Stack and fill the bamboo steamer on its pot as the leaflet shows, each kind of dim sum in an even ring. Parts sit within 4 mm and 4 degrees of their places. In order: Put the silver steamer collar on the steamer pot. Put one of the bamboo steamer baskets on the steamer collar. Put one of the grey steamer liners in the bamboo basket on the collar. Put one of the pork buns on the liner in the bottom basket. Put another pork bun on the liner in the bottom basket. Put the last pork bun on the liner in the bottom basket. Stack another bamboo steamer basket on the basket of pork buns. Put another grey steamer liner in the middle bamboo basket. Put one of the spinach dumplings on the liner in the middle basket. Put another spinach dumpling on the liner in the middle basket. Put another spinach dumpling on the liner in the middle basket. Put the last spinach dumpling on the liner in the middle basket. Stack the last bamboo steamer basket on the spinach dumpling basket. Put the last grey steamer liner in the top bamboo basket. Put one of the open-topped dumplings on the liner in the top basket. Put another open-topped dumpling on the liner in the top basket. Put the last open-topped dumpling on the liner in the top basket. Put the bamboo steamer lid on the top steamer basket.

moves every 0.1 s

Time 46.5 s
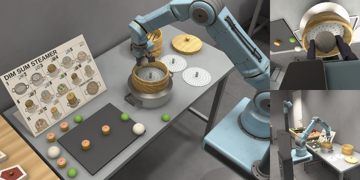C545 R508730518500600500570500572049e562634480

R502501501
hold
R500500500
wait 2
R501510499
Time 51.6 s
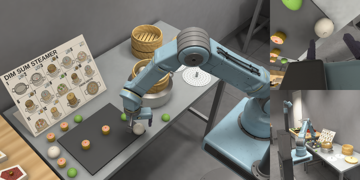C545 R500760452501600500599499510069e546644437

R500521507
R500519504
R500515502
R500510500
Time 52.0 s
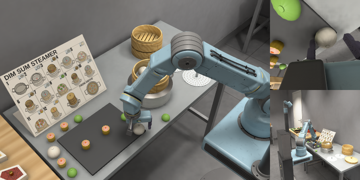C545 R500767454501600501599499510069e542649439

R500508500500500500490
R501503500
hold
R501500500
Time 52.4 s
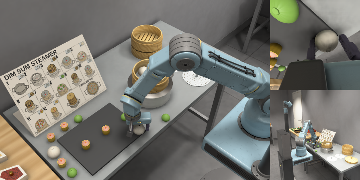C545 R501769454501600501599499510059e542650440

R501500500500500500495
hold
hold
hold
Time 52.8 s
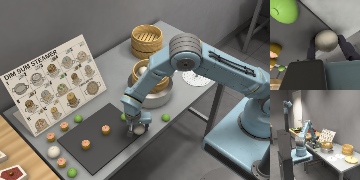C545 R501769454501600501599499510054e542650440

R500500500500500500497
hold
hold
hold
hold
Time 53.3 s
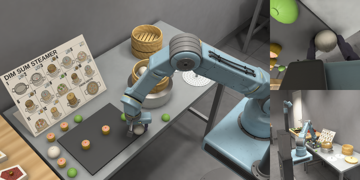C545 R501769454501600501599499510051e542650440

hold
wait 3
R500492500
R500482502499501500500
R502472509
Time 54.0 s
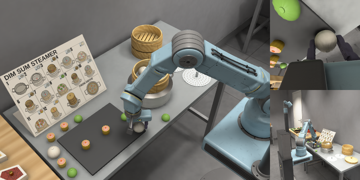C545 R501764454500600500600500509051e543647440

R504465519500502500500
R506461527500503500500
R508462532500503500500
R508462535500503500500
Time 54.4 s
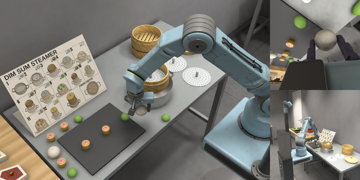C545 R504747467500600500600500505052e551637445

R508462533500503500500
R507463534500503500500
R508465536500503499500
R509469539501504499500
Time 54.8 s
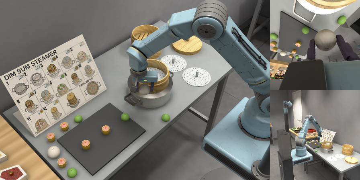C545 R507731482501600500600499501051e559628452

R510475541501504500500
R510487543500504500500
R510499542500504500500
R508507533500503500500
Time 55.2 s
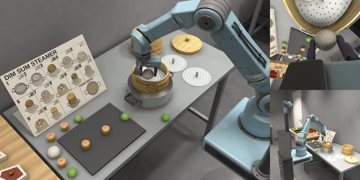C545 R511727500500600500600500495051e562627460

R506509523500503500500
R504508514
R501505507
R500501503
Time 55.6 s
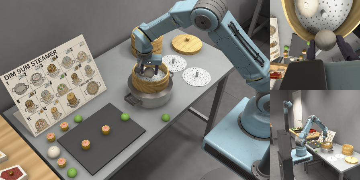C545 R512730505500600500600500493051e561629465

hold
hold
R500500500
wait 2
R500510500
R501520500
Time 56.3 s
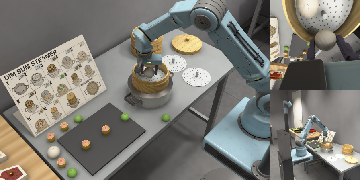C545 R512732506500600500600500493051e560630465

R501526500
R501525499
R500521499
R500515500
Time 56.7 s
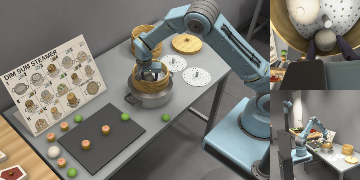C545 R513742505501600500600499493051e556635468

R500510500
R500507500
R500504500
R500502500500500500510
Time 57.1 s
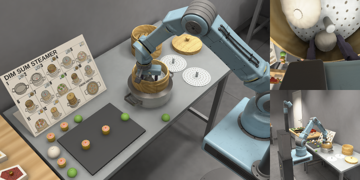C545 R513745506500600500600500493051e555637469

hold
hold
hold
hold
R499499500
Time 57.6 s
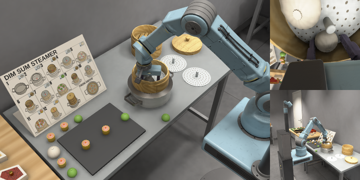C545 R513746506500600500600500493061e555637469

R498497500
R498491500
R499483500
R500474500
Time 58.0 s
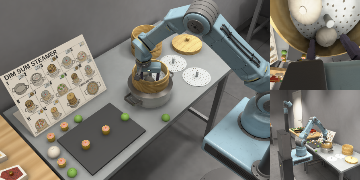C545 R512740506500600500600500493061e556635468

R500469500
R500472501
R500480500
R499490500
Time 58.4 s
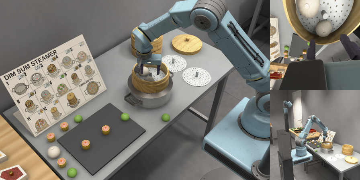C545 R512730506500600500600500493061e561629465

R499497500
hold
hold
hold
B500507500
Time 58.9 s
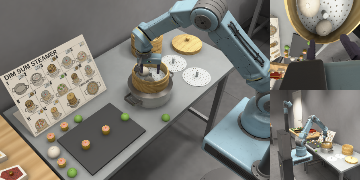C545 R512729506500600500600500493061e561629465

B500518500
B500531500
B500542500
B500551500
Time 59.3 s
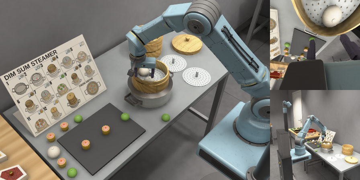C545 R504729497500600500600500493061e553629457

B500558500
B500561501
B500560501
B500557500
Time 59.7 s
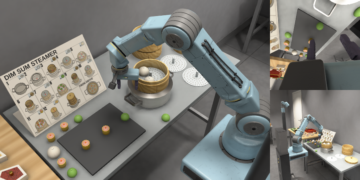C545 R485729478500600500600500493061e534629438

B500552500
B500544500
B500534500
B500522500
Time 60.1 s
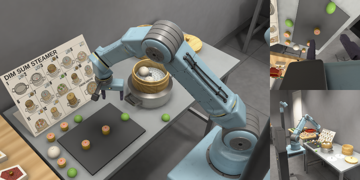C545 R471730464501600500600499493061e521629424

B500509500
hold
hold
R497502497500496500508 B500501500
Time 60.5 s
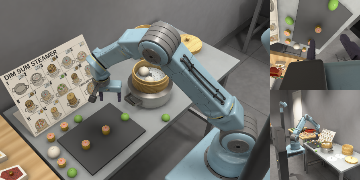C545 R470729463500600500600500493061e519629422

R494504494500491500500
R491507491500486500500
R489508490500483500500
R488509489500482500500
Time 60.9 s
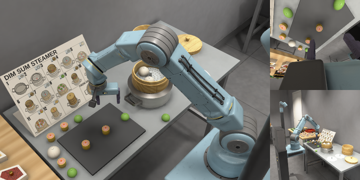C545 R467732459500600500600500508069e517631422

R487509489500482500500
R488508489500481500500
R488508489500482500500
R488509488500481500500
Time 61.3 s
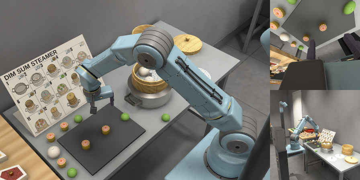C545 R461736454501600500592499539069e515634423

R488509489500482500500
R488508489500482501500
R488508488500482501500
R488509488500481500500
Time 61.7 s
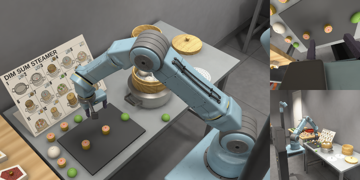C545 R456739449500600500578500563069e512637423

R487509488500481500500
R488508489500482500500
R488508489500482500500
R488509489500482500500
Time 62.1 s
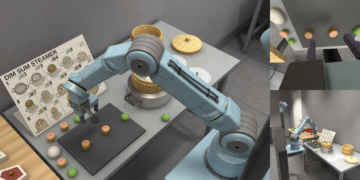C545 R450743444501600500557499582069e509641424

R488509489500482500500
R488509489499482500500
R488508489500482501500
R489508489500482501500
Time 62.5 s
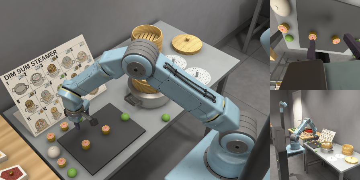C545 R445747439501600500532500595069e506645424

R488508488500481500500
R488509489500482500500
R487509488500482500500
R488508489500482500500
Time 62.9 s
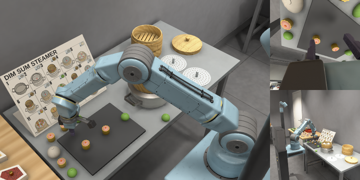C545 R440751434501600500504500600069e502650424

R488509489500482500500
R488509489500482501500
R488508488500482501500
R488508489500481500500
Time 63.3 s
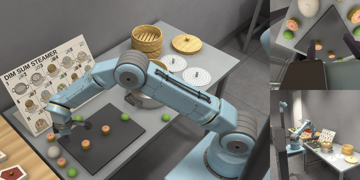C545 R434754429500600500476500597069e499655424

R488509489500482500500
R489509490500483500500
R490508490500484500500
R492506493500488501500
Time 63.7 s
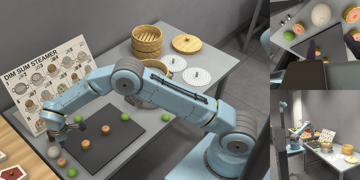C545 R430758424501600500452500587069e496661423

R494504495500491501500
R496502497500494500500
R497502497500496500500
hold
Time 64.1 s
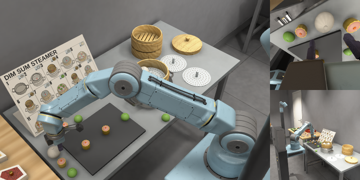C545 R428760423500600500443500582069e495664423

R499500499500499500500
hold
hold
R500500500
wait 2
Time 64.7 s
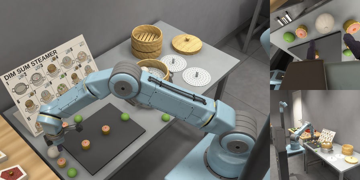C545 R427760422500600500442500581069e495664423

R494506497500499500500
R489513494
R489520494
R492521496
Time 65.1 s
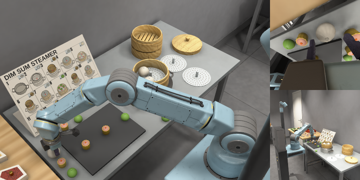C545 R424766420501600500441500581069e492670421

R496519498
R499516499
R500511500
R500507500500500500489
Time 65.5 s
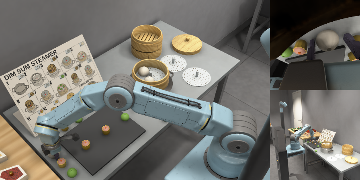C545 R423772420500600500441500581069e490676421

R499504501
R499501502
hold
hold
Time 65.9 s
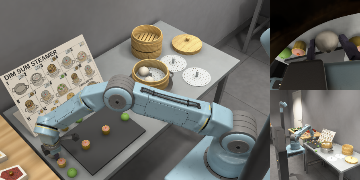C545 R423773420501600500441500581058e490677421

R500500500500500500495
hold
hold
hold
R500500500500500500497
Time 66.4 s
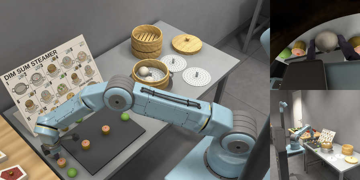C545 R423773420501600500441500581053e490677421

hold
hold
hold
hold
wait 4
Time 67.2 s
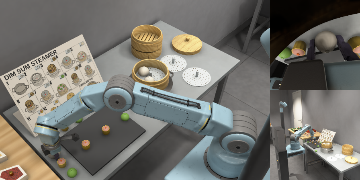C545 R423773420501600500441500581051e490677421

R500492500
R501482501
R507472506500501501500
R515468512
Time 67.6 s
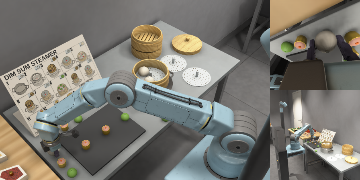C545 R424766421500600500442500581051e492671422

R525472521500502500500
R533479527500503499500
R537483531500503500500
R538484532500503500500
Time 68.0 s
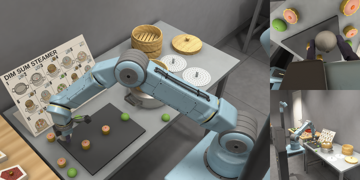C545 R437755433500600500445500583051e501655429

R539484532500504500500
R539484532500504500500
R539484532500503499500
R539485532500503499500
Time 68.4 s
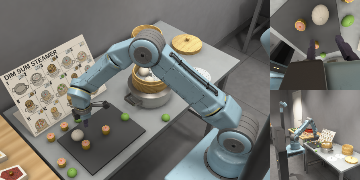C545 R454748447500600500449500586051e513642438

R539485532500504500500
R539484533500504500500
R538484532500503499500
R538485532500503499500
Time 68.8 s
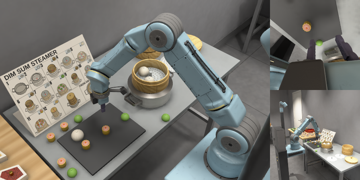C545 R471742461500600500454500589051e526633444

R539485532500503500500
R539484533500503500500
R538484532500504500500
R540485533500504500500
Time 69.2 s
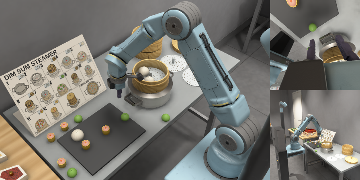C545 R488735475500600500459500591051e539626450

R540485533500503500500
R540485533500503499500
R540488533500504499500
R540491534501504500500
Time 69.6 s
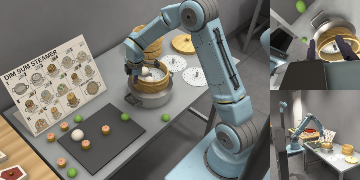C545 R503729488500600500463500593051e551622454

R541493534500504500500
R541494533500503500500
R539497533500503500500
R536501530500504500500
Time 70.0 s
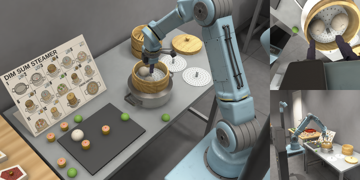C545 R522726505500600500469500595051e562622459

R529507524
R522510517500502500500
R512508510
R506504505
